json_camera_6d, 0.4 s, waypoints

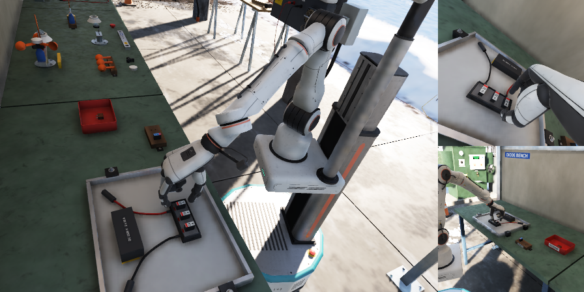R -117 161 844, -17 77 61, -91 11 -39, 32, tips 21 29 177, 21 104 178, 9 62 105, -14 57 93, -30 55 84. Camera 716, 15 -77 -62
{"arm": {"position": [-0.117, 0.161, 0.844], "rotation": [0.370, 0.624, -0.688, -0.914, 0.113, -0.390], "gripper": 0.032, "thumb": [0.021, 0.029, 0.177], "index": [0.021, 0.104, 0.178], "middle": [0.009, 0.062, 0.105], "ring": [-0.014, 0.057, 0.093], "little": [-0.030, 0.055, 0.084]}}

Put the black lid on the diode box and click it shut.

{"arm": {"position": [-0.131, 0.134, 0.809], "rotation": [0.370, 0.624, -0.688, -0.914, 0.113, -0.390], "gripper": 0.031, "thumb": [0.021, 0.029, 0.177], "index": [0.021, 0.104, 0.178], "middle": [0.009, 0.062, 0.105], "ring": [-0.014, 0.057, 0.093], "little": [-0.030, 0.055, 0.084]}}
